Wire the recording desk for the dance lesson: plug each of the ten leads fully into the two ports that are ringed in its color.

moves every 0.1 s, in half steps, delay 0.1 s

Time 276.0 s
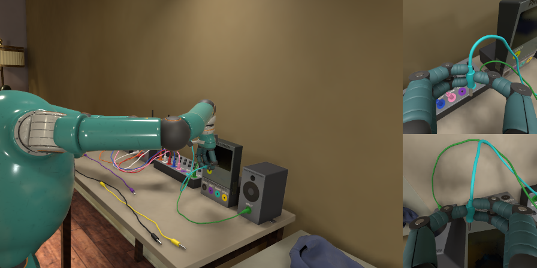C513 R514596530512599507450500586006t500489628i512511629m488511630e485546454 L485587587589534529523521405005t500513629i512491630m488490630e367578604

R497600527500474500500 L541552526495482469500e513598431
R503592527501478498500 L538554523497484473500e512598420
R506588521501482499500 L531560522499486480500e510586416
R507566517500490500500 L522550517499492486500e508564427
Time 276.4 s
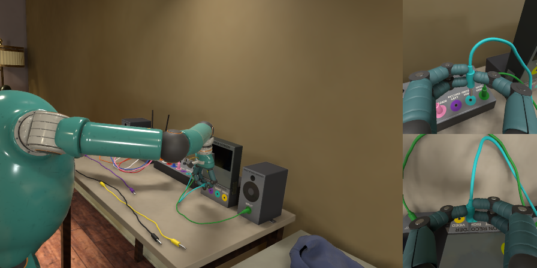C513 R514618536510599509434500575006t500489628i512511629m488511630e485557459 L494598593590517539538510408005t500513629i512491630m488490630e370597591

R508546512500494500500 L515538513499496492500e506542444
R505532510 L508528509e503526463
R505518507 L503516503e503516479
R503506503 L501506499
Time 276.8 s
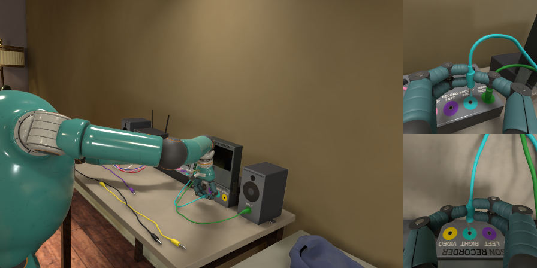C513 R515629539510599510430500571006t500489628i512511629m488511630e484563463 L498607596590511543543506410005t500513629i512491630m488490630e371607579

L500504500500498500500
hold
hold
R503500503500498500500 L500504500500500503500
